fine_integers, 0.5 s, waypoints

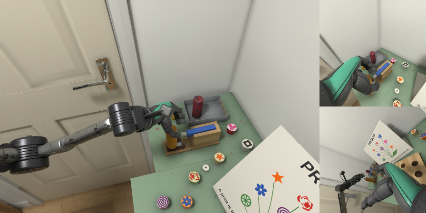R 440 -45 241, -13 99 10, 95 15 -26, 96, tips 15 -12 123, 21 106 124, 4 106 125, -13 107 122, -28 104 102. L 561 333 172, 46 -19 -87, -40 -92 -1, 36, tips 15 -21 124, 24 -72 125, 6 -73 125, -10 -41 61, -22 -40 55. Base. Camera 473 -11 691, 7 65 -76, 98 -19 -7
44028,-4547,24123,-11684,-10155,-9474,9600,1493,-1202,12307,2112,10563,12425,394,10632,12533,-1255,10667,12163,-2814,10435,10223,56115,33289,17240,28846,-6107,7772,3627,1517,-2113,12436,2390,-7218,12498,568,-7262,12528,-995,-4117,6128,-2191,-4011,5515,0,0,0

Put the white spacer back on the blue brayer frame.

43997,-4584,24135,-11676,-10159,-9473,9600,1492,-1200,12307,2112,10562,12425,393,10631,12533,-1256,10666,12164,-2814,10435,10224,62981,26087,14670,30191,-6367,3537,3655,1520,-2158,12434,2388,-7237,12496,668,-7262,12528,-993,-4103,6442,-2082,-3862,5861,-13,-17,0
